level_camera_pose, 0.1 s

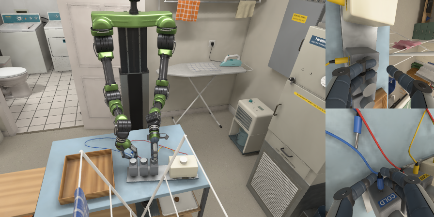R -148 972 915, 48 87 -6, 87 -48 8, 9, tips 0 -14 146, 12 9 147, -12 14 147. L -14 897 847, 5 82 -58, 8 -58 -81, 20, tips 0 22 145, 12 -15 145, -12 -15 145. Base. Camera 1889, 2 55 83, 100 -4 0
R463743479548587494587452508009t500500500i500500500m500500500 L497724462505582442508442419020t500500500i500500500m500500500 B500500500

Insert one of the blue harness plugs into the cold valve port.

R463743479548587494587452508000t500515493i500490495m500488495 L497728463505582444508443418044t500501501i500475505m500475505
